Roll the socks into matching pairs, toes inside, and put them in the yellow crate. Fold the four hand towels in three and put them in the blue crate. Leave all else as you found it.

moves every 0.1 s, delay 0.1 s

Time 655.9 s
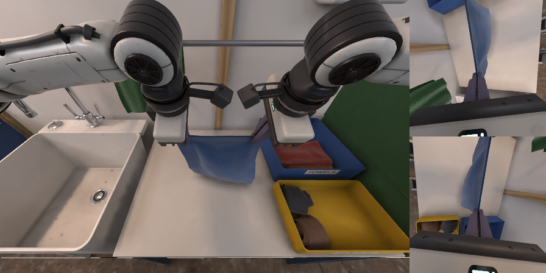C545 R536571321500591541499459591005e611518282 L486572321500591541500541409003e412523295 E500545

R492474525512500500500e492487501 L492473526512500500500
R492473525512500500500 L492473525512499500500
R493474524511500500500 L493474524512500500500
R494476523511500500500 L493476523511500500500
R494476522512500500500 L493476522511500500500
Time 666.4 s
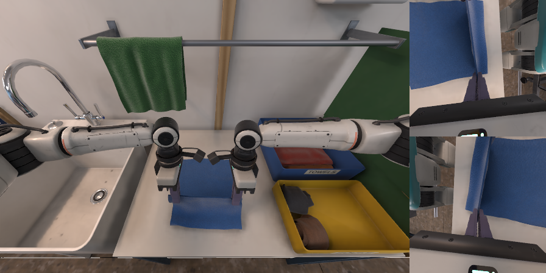C545 R527627295500597474500526597005e598547294 L476626296500597474500474403003e404555292 E500545

R500513511496500501500 L500515512495500500500
R500512512496500500500 L500513513496500500500
R500513512496500500500 L500513513496500500500
R500513512496500500500 L500514513496500500500e510505503
R501512511496500500500 L500514513496500500500e511503504
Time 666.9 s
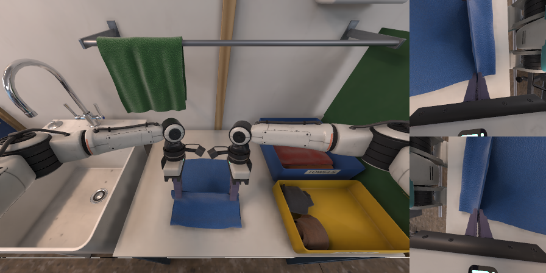C545 R527634301500594466500534594005e594552295 L476634302500594466500466406003e410559293 E500545

R501511512496500500500e489504504 L500512513496500500500
R500510512496500500500 L500511513497500500500
R500509513497500500500 L500511513497500500500
R500508511497500500500 L500510512497500500500
R500505507 L500505507
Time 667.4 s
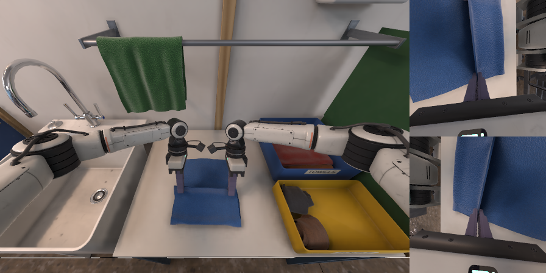C545 R527641308500591458500542591005e588556297 L476641310500591458500458409003e417562295 E500545

hold
hold
hold
R501499503500500500525 L500499503500500500527
R501498506 L500499506
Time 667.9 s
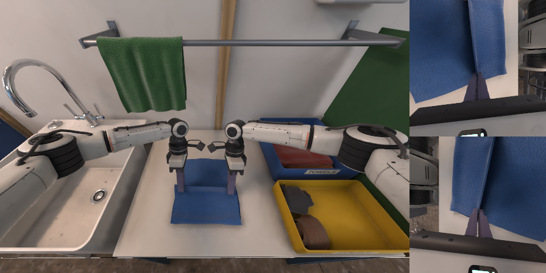C545 R527642310500591458500542591005e586557298 L476642312500591458500458409003e419562295 E500545

R500498507 L500498507
R500498506 L500498507
R499498506 L500498506
R499498506 L500498506
R500496507 L501496506
